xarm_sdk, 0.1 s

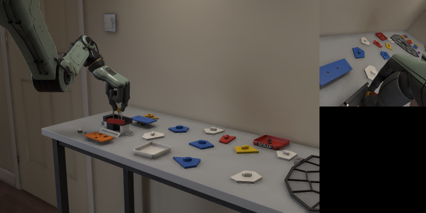R 639 264 103, 6 2 -100, 38 -93 0, 1, tips 19 41 149, 21 70 150, 8 53 82, -13 50 72. Camera -401 -961 499, 70 68 -24, 69 -72 -1
arm.set_servo_cartesian([638.8, 264.0, 103.2, 179.9, -3.5, 22.2])
arm.set_gripper_position(7)
arm.move_thumb(19.2, 41.5, 148.9)
arm.move_index(21.5, 69.9, 150.3)
arm.move_middle(8.2, 53.1, 82.3)
arm.move_ring(-13.3, 50.0, 72.3)

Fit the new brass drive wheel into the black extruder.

arm.set_servo_cartesian([637.9, 265.1, 100.1, 179.9, -3.5, 22.2])
arm.set_gripper_position(0)
arm.move_thumb(20.1, 47.5, 147.2)
arm.move_index(22.3, 64.5, 148.8)
arm.move_middle(8.1, 52.9, 82.5)
arm.move_ring(-13.3, 50.1, 72.2)
